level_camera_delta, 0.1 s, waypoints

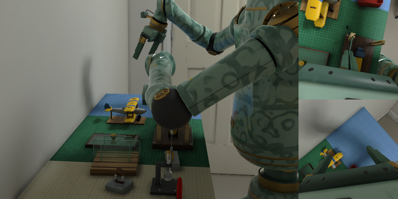R -19 194 1491, -40 89 23, 51 1 86, 110. L 40 361 1163, 3 90 43, 100 1 -9, 2. Base. Camera 429, 0 25 97, 100 -1 0

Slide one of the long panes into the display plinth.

R500499500500499500500 L500501500500499500498 B500500500
